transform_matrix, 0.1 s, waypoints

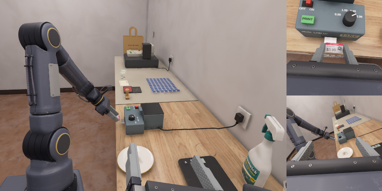R 372 -73 353, 2 100 -9, 95 -5 -30, 110. L 284 498 71, 64 0 -77, 0 -100 0, 45. Camera 295 -269 572, 15 88 -44, 99 -16 3
right matrix: 0.308 0.951 0.025 0.372 0.075 -0.050 0.996 -0.073 0.949 -0.304 -0.087 0.353; gripper: 0.110
left matrix: 0.772 0.000 0.635 0.284 -0.001 -1.000 0.001 0.498 0.635 -0.001 -0.772 0.071; gripper: 0.045

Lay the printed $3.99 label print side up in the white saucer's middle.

right matrix: 0.307 0.951 0.025 0.372 0.075 -0.050 0.996 -0.072 0.949 -0.304 -0.087 0.354
left matrix: 0.773 0.001 0.634 0.284 0.001 -1.000 0.000 0.498 0.634 0.001 -0.773 0.071; gripper: 0.043
